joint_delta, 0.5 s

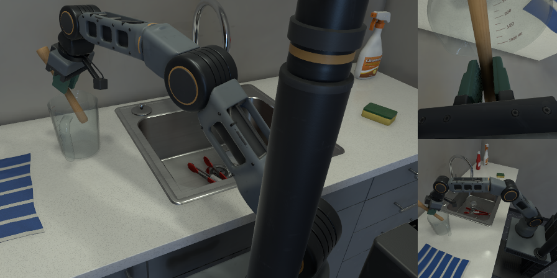R joints -23 40 52 6 60 -18, 656 270 356, 39 27 -88, -63 78 -4, 18. Torso joints 455. Camera -239 354 741, 73 -41 -54, -46 -88 5

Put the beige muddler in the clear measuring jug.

R504485621511395481494
